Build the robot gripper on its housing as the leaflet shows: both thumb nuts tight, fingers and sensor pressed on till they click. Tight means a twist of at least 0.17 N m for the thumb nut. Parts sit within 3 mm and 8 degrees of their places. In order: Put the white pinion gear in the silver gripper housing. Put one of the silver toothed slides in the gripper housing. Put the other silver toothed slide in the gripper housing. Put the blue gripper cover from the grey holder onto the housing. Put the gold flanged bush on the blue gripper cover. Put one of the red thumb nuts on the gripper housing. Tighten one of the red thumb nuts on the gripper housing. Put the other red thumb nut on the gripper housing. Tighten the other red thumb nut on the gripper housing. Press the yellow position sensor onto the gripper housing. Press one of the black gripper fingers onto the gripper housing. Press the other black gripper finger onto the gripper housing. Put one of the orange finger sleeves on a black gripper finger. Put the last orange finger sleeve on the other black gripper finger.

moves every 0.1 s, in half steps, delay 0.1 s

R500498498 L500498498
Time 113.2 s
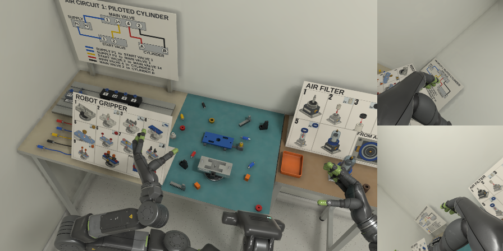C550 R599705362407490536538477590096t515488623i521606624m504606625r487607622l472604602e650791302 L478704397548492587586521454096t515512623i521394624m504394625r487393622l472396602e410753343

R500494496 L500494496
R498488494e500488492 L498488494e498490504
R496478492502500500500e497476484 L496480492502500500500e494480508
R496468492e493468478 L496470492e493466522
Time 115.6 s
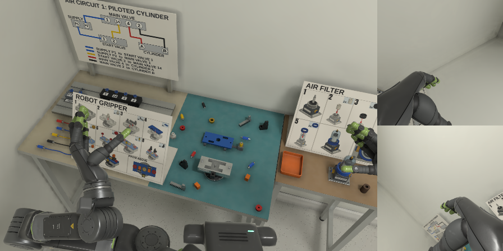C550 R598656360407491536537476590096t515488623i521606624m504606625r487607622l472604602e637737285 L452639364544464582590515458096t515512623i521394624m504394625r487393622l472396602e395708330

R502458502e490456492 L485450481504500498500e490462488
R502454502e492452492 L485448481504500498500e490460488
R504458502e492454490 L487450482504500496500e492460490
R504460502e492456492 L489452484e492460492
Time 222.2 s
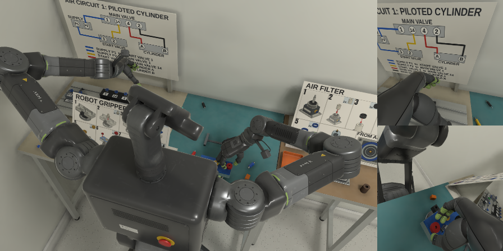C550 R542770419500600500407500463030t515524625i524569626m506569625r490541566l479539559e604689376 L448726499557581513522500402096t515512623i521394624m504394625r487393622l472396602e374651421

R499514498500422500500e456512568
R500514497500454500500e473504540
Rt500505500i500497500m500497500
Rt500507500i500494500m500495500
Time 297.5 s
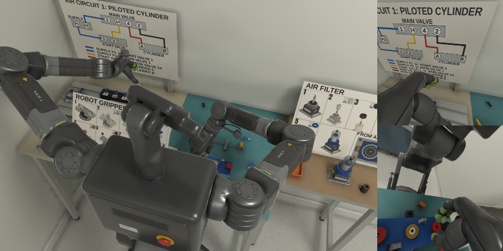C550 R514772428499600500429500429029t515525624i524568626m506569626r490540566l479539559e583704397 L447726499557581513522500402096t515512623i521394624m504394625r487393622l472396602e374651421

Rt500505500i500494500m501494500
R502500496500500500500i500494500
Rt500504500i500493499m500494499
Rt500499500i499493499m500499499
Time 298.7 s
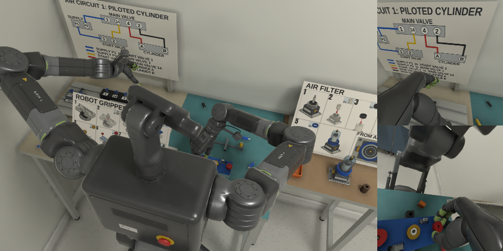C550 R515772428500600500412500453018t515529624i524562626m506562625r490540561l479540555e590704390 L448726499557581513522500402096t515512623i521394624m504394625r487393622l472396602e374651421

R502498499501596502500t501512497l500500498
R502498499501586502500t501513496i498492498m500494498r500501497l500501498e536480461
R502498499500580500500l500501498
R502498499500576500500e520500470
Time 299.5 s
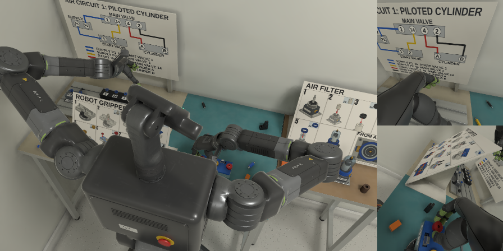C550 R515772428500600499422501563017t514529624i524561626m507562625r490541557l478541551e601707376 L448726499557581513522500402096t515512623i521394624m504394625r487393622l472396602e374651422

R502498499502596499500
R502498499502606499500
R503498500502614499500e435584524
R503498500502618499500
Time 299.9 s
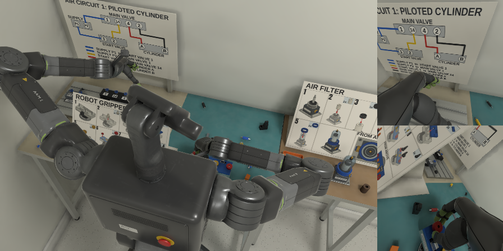C550 R515772428499600500480500598017t514529624i524562626m507562625r490542556l478541551e592723376 L448726499557581513522500402096t515512623i521394624m504394625r487393622l472396602e374651422

R502498499502608499500e412568543
R502498499499590498500
R503498498499562498500
R502498496499530498500
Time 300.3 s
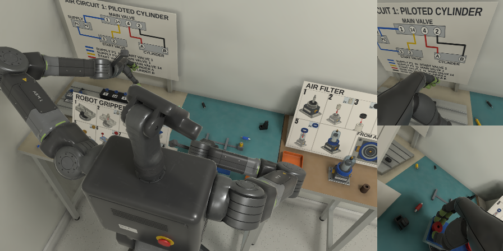C550 R515772428499600500548500588017t514529625i524561626m507562625r490542556l478541551e577735381 L447726499557581513522500402096t515512623i521394624m504394625r487393622l472396602e374651421

hold
hold
hold
Rt501510497i499494498m500496499
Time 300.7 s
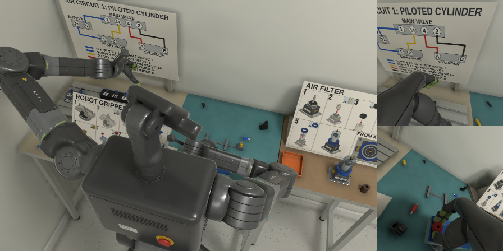C550 R515772428500600500554500584018t514529624i524561626m507562625r490542556l478541551e576735382 L448726499557581513522500402096t515512623i521394624m504394625r487393622l472396602e374651422

Rt500503499i500498499m500499499
Rt500499500i500501500m500501500
Rt500499500m500501500
Rt500498500i499502500m500502500
Rt500498500i500502500m500502500
Rt500495500i500507500m500505500r500499501l500499501
Rt500497500r500497503l500499504
Rt501499500i500504499r500499506l500499503
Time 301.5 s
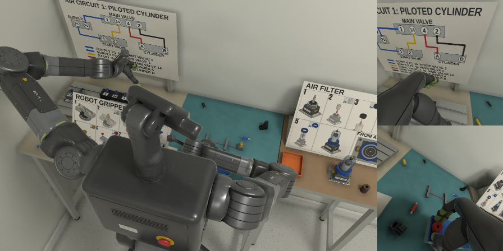C550 R515772428500600500554500584028t514524625i524568626m507567625r490541557l478541552e576735382 L448726499557581513522500402096t515512623i521394624m504394625r487393622l472396602e374651422

Ri500500499r500500505l501499506
R502498499r500499503
R502496499t500501500r500500502l501499504
R502494499500496500500r500500502
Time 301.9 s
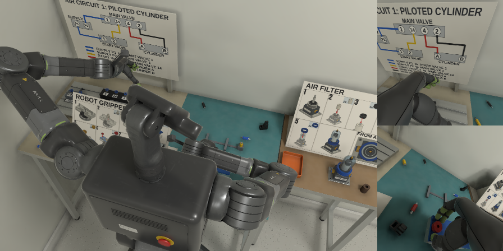C550 R515772428500600500554500584030t515524624i524569625m507569626r490540563l479539558e576735382 L448726499557581513522500402096t515512623i521394624m504394625r487393622l472396602e374651422

R502488499500474500500r500500502
R502486499500444500500r500500502
R503486498500416500500e578440474
R502490496500396500500e589426466
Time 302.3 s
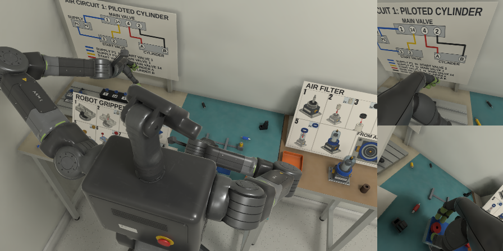C550 R515770428500600500531500595029t515525624i524569625m507569626r490540565l479539559e585729380 L447726499557581513522500402096t515512623i521394624m504394625r487393622l472396602e374651422

R502494496500386500500e586418461
R499498496500386503500
R500496497500392503500
R502496499500398503500e534416505
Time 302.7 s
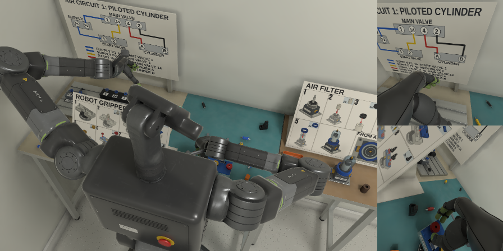C550 R515770427501600499455501589029t515525624i524569625m507569626r490540566l479539559e599713374 L448725498557581513522500402096t515512623i521394624m504394625r487393622l472396602e374651422

R500496500501406502500e518410527
R501496502502418503500
R503498500500426503500
R503498500498426501500
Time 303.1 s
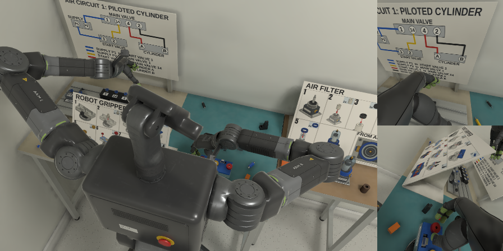C550 R515770428501600500411500545029t515525624i524569625m507569626r490540566l479539559e600698380 L448726499557581513522500402096t515512623i521394624m504394625r487393622l472396602e374651422

R500496500500422500500e478516527
R499496498501420502500e473548520
R499500496500410503500
R500502497500396500500
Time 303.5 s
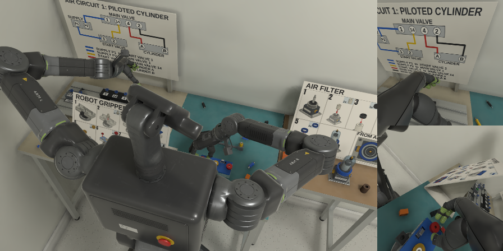C550 R515769428500600500400500492029t515525624i524569625m507569626r490540566l479539559e595704386 L448726499557581513522500402096t515512623i521394624m504394625r487393622l472396602e374651422

R500506497500398500500
R499512498500414500500
R500514497500442500500
R500508497t500501500m500499500
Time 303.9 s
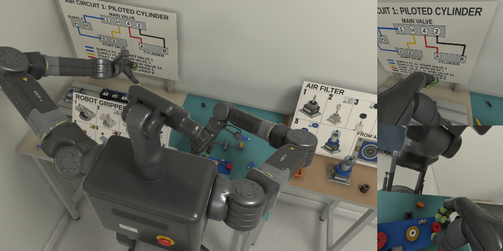C550 R514771428499600500426499433029t515525624i524569625m507569626r490540566l479539559e583707396 L448726499557581513522500402096t515512623i521394624m504394625r487393622l472396602e374651421

R505504496500494497500t500505500i500496500m500494500e493494508
Rt500505500e498494504
R502498499t500505500i500496500m500494500
Rt500500499i500496500m500499500
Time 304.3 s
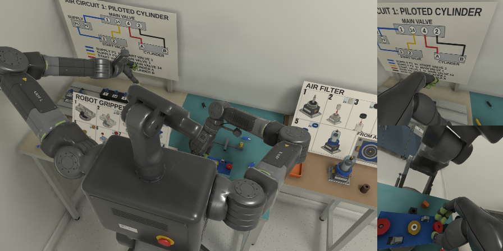C550 R515772428500600500430500429021t515528625i524566625m507564626r490540566l479539559e583706396 L448726498557581513522500402096t515512623i521394624m504394625r487393622l472396602e374651421

Ri500496500
Ri500495500
Rt500499500i500495500
Rt500504500i499499500m499496499
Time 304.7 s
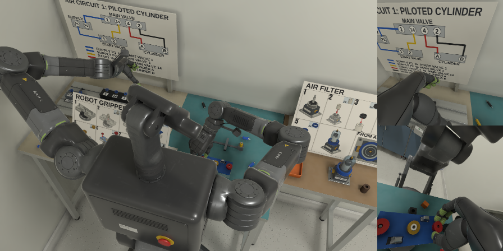C550 R515772428500600500430500429020t515527624i525561626m507564626r490540566l479539559e583706396 L448726499557581513522500402096t515512623i521394624m504394625r487393622l472396602e374651421

Rt501509499i499498499m499494498r500501498l500500498
Rt501512497i499496498m499494497r500500497l501500497
R502498499501516502500t501509498i499496498m500496498r500500497
R500498497501544502500t500509498i499495498m500494498r500500497l501501497
R500498497500574500500r500500497e548498454
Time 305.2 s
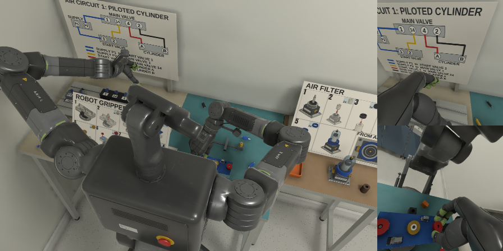C550 R515772428500600500425500434017t515530624i524562625m506562625r490540563l479539557e586707394 L448726499557581513522500402096t515512623i521394624m504394625r487393622l472396602e374651421

R500498497500598500500l500500498
R502498499501602502500i499495499r500501497l500500498
R502498499501596502500t501510497i499494499l500500498e548484447
R502498499500588500500t502512497m500493498r500501497l500501498
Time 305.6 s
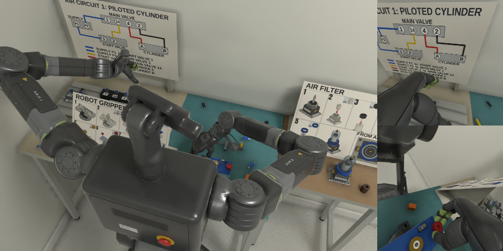C550 R515772428500600500400500494017t514529624i524561625m506562625r490540559l479540554e597705383 L448725498557581513522500402096t515512623i521394624m504394625r487393622l472396602e374651421

R502498499500582500500t502511497m500494498l500501498e525498464
R500500497501578502500t502509498r500501498
R500500497501578502500t502510498l500501499
R500500497500584500500t502509498m500495498r500501499
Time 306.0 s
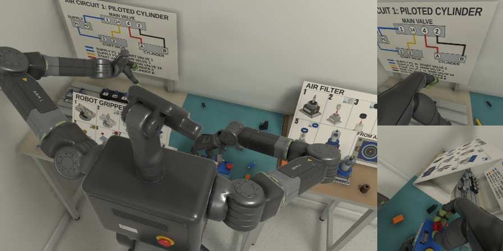C550 R515772428500600500416500555017t514529624i524561625m506562626r490542556l478541551e601707376 L448726499557581513522500402096t515512623i521394624m504394625r487393622l472396602e374651422

R502500499500588500500t502511497m500494498r499502499
R502500499500598500500t502512497i498494498
R502500499500608500500t503513497
R502498499500614500500m500493497
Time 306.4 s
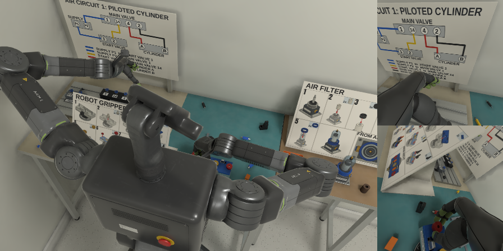C550 R515772428500600500459500591017t514530624i524561625m506562626r490543556l478542551e596721373 L448726499557581513522500402096t515512623i521394624m504394625r487393622l472396602e374651422

R502498499500616500500e415580536
R502500499499610498500t502513496
R502498499500592497500
R500498497500566497500
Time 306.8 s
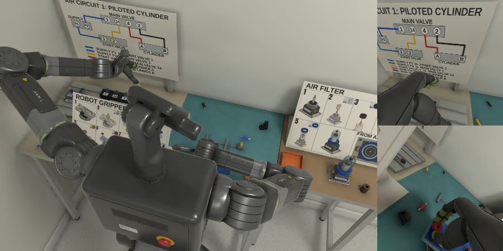C550 R515772428499600501541500591017t514529624i524561625m507561626r490543556l478542551e579736378 L448726499557581513522500402096t515512623i521394624m504394625r487393622l472396602e374651421

R500498497499534498500
hold
Rt504511497i499495498m499494498
Rt503509498m499495499
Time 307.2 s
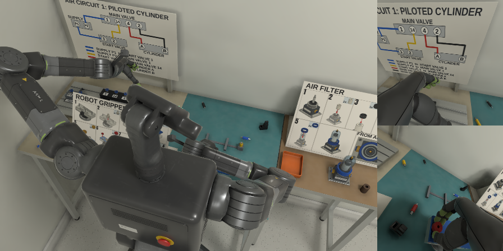C550 R515772428499600501554500584017t514529624i524561625m506562626r490543556l478542551e575739379 L448726499557581513522500402096t515512623i521394624m504394625r487393622l472396602e374651422

Rt502507498i499496499m500496499
Rt500503500i500498500m501499500
Rt499500500i500500501m501500500
Rt499499500i500501500m500501500
Rt500499499i500502499m500502499
Rt500498499i500502499m500503499
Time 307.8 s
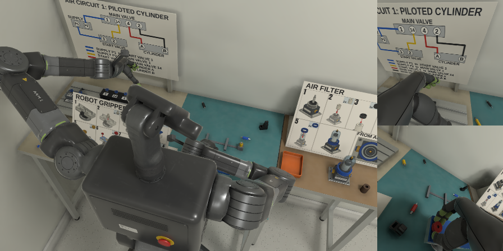C550 R515772428500600500554500584020t514527625i524563626m506563626r490543556l478542551e574739379 L448726499557581513522500402096t515512623i521394624m504394625r487393622l472396602e374651422

Rt500496500i500506500m500506500r500499501l500500501
Rm500506500r500498504
Rt501499501m500503500r500499503l501498505
Rr500499506l501499503
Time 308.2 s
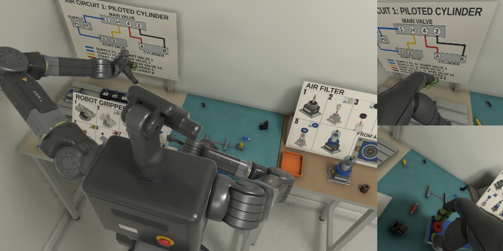C550 R515772428500600500554500584030t514524624i524568626m507569626r490542558l478541552e574739379 L447726499557581513522500402096t515512623i521394624m504394625r487393622l472396602e374651421

Rt501501500l501498505
R503496498r500500502l500499504
R503494498500496500500r500500502l500499504e505490506
R502490499500476500500r500500502e526478501
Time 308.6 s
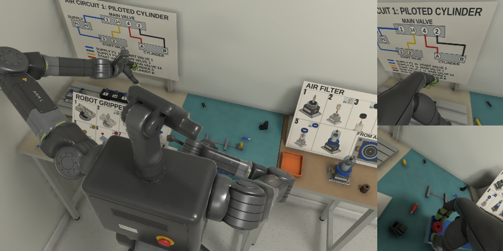C550 R515772428500600500554500584029t515525624i524569626m507569626r490541563l478539558e575738380 L448726499557581513522500402096t515512623i521394624m504394625r487393622l472396602e374651422

R502486499500448500500l501500501e550464490
R502486499500418500500r500500502e576446475
R502490496500396500500e589432466
R502492496501386502500r500499501e586422461
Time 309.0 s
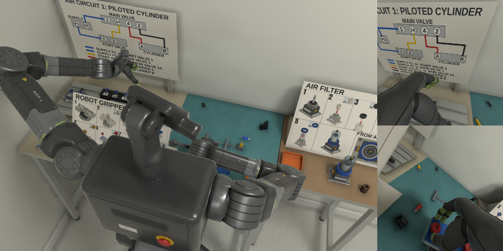C550 R515770428500600500514500599029t515525624i524569626m507569626r490541565l479539560e588728376 L448726499557581513522500402096t515512623i521394624m504394625r487393622l472396602e374651422

R502496496501386502500e573420468
R502496499501394502500
R500498500500400503500e536418505
R500496500500410503500
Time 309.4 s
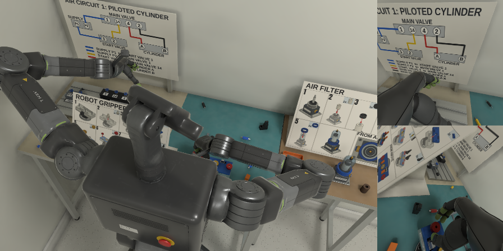C550 R515770427501600500441501581029t515525624i524569626m507569626r490540566l479539560e600712374 L448726498557581513522500402096t515512623i521394624m504394625r487393622l472396602e374651421

R503496500501416502500
R503498500501420502500
R502498499500420503500
R500496500498418501500
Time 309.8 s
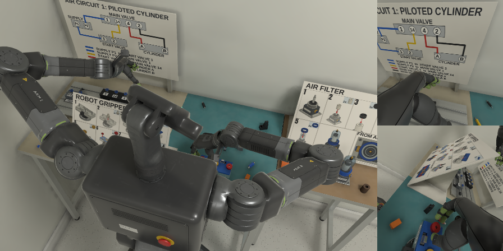C550 R515770428501600500406501534029t515525624i524569626m507569626r490540566l479539560e600702380 L448726499557581513522500402096t515512623i521394624m504394625r487393622l472396602e374651421

R499496498500416500500
R499498498501406502500
R499502496498394501500
R500508497498400501500
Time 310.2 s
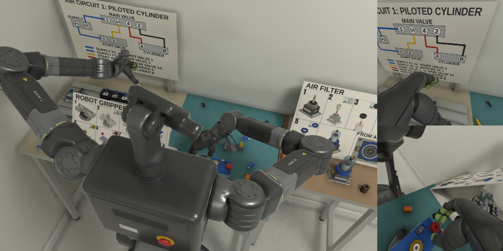C550 R515770428500600500404500472029t515525624i524569626m507569626r490540566l479539560e591705389 L448726499557581513522500402096t515512623i521394624m504394625r487393622l472396602e374651421

R499514498500416500500
R500514497502448499500
R502508496502476499500t500501500i500498500m500498500
Rt500505500i500494500m500494500
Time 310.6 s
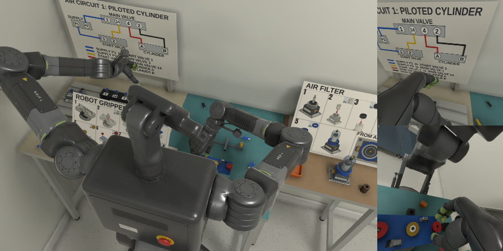C550 R514772428500600500429500429029t515525624i524569626m507569626r490540566l479539560e583707396 L447726499557581513522500402096t515512623i521394624m504394625r487393622l472396602e374651421

hold
Rt500505500i500494500m500494500
Rt500499500i500494500m500494500
Rt500501499i500498499m500498499
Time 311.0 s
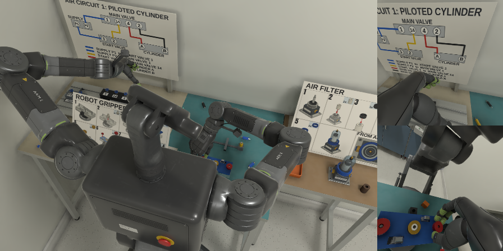C550 R515772428500600500430500429019t515529625i524563626m507563626r490540566l479539560e583707396 L448725499557581513522500402096t515512623i521394624m504394625r487393622l472396602e374651421

R502498499500500500500t501506498i499497498m500497498
R502498499t501513497i499496498m499496497r500500497l500500498
Rl501500497
R500498497500520500500t501509498r500500497
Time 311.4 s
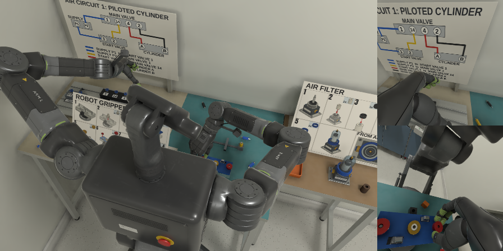C550 R515773428500600500430500429017t515530624i524562625m506563625r490540564l479539558e583707396 L448726499557581513522500402096t515512623i521394624m504394625r487393622l472396602e374651421

R499498498500546500500i499495499r500500497l501501497e530498473
R500498497500576500500
R500498497501600502500m500496499r500500497l500500498
R500498497501604502500r500501497l500500498e558490437
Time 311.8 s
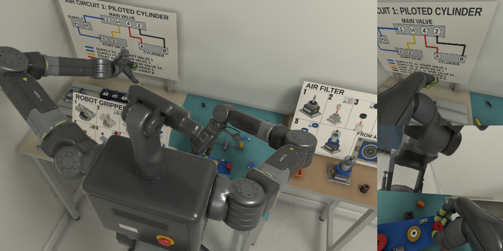C550 R515773428501600500408501460017t515530624i524562626m506562625r490540561l479540555e592707388 L448726499557581513522500402096t515512623i521394624m504394625r487393622l472396602e374651421

R502498499501596502500
R502498499500586500500t501511497i499494498m500495498r500501497l500501498
R500498497500584500500t501512497i498493498r500501498l500501498e524518455
R499498498500584500500t501510497i498494498e512558446
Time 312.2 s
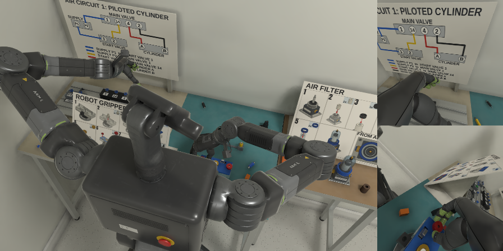C550 R515773428501600500403501525017t515530624i524562626m506562625r490541558l478540553e599705379 L448726499557581513522500402096t515512623i521394624m504394625r487393622l472396602e374651422

R499498498501586502500t501512497i498493498r500501499l500501499e496594438
R499498498501596502500m500495498r500501499e472620436
R502498499500606500500t502513496i499494498l500501499e454618449
R503498500500614500500r499501499
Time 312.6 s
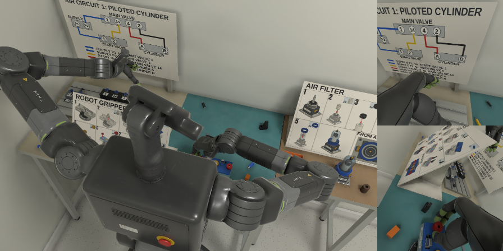C550 R514773428499600500437500578017t514530624i523561625m506562625r490542556l478541551e596727366 L448726499557581513522500402096t515512623i521394624m504394625r487393622l472396602e374651421

R503498500502616499500m500494498
R503498500500618497500
R503498500499614498500
R502498499499598498500e404554532
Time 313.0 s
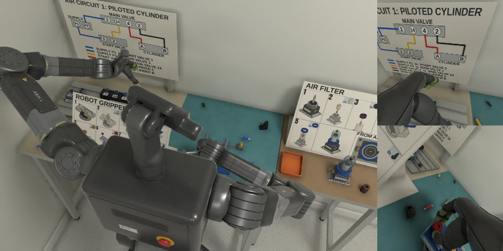C550 R515773428499600500522500598017t515529624i524561625m506562625r489543556l478542551e578744367 L447726498557581513522500402096t515512623i521394624m504394625r487393622l472396602e374651421

R503498498499576498500
R503498498499542498500
R503498498499516498500
hold
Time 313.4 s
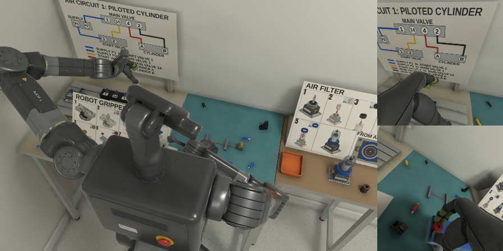C550 R515773428499600501554500584017t514530624i524561625m506562625r489543556l478542551e568748370 L447726499557581513522500402096t515512623i521394624m504394625r487393622l472396602e374651422

R503498498499500498500
Rt501512497m500496498
Rt500506499i499497499m500498499
Rt499500500i500501500m500501500
Rt500499500
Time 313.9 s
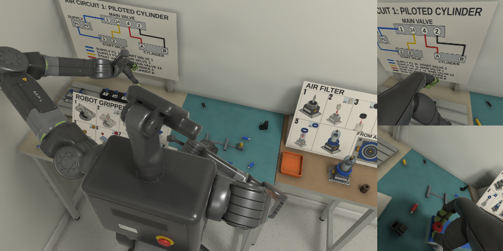C550 R515772428500600500554500584021t515527624i524563626m506563625r489543556l478542551e568748370 L448726499557581513522500402096t515512623i521394624m504394625r487393622l472396602e374651422

Rt500499500i500502500m500502500
R500498497t500498500i500502500m500502500
Rt500497500i500503500m500504500
Rt500497500i500503500
Rt500499500i500504500m500504500r500499502l500499501
Rr500498506l501498505
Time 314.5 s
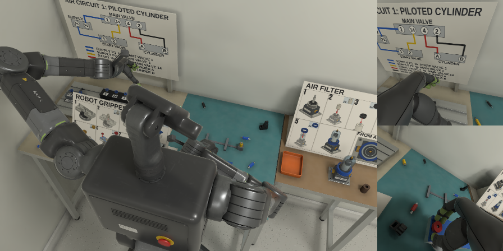C550 R515772428500600500554500584028t514525624i524568626m506568625r490542557l478541551e568748371 L448726499557581513522500402096t515512623i521394624m504394625r487393622l472396602e374651422

Rr500499504l501499504
R502496499r501498504l501498504
R502494499r500499505l501499504
R502490499500482500500l500499504
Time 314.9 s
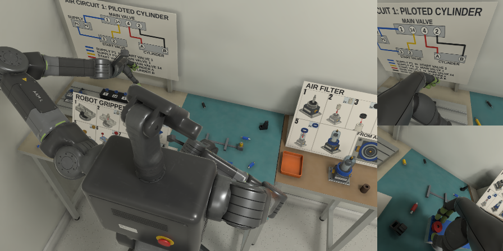C550 R515772428500600500554500584029t515525624i524569626m506569625r490540562l479539556e568748371 L448726499557581513522500402096t515512623i521394624m504394625r487393622l472396602e374651422

R502488499500456500500
R503486498500426500500r500500502e576460485
R503488498500402500500l501500501e596440478
R502492496500388500500e602426473
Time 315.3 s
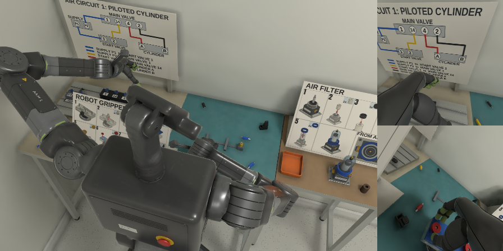C550 R515770428501600500511500599029t515525624i524569626m506569625r490540566l478539559e581741369 L448726499557581513522500402096t515512623i521394624m504394625r487393622l472396602e374651422

R500494497501384502500e592420476
R500496497500388503500
R500498500500396503500e555422506
R502498499500398503500
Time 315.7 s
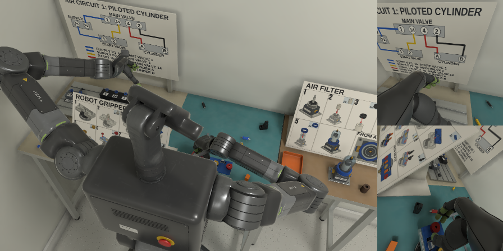C550 R515770427501600500437501578029t515525624i524569626m506569625r490540566l479539560e596725367 L448725498557581513522500402096t515512623i521394624m504394625r487393622l472396602e374651421

R502496499500404503500
R502496499500406503500
R500498500500406503500
R500498500500402503500
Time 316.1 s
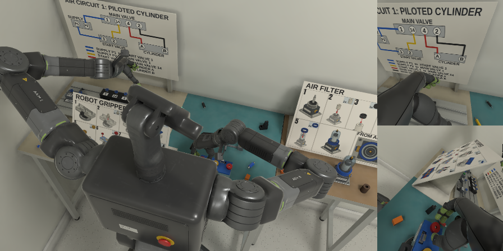C550 R515770428501600500402501522029t515525624i524569626m506569625r490540566l479539560e597716375 L448726499557581513522500402096t515512623i521394624m504394625r487393622l472396602e374651422

R499498498501396502500
R500500497500390500500
R500506497500396500500
R500512497500410500500
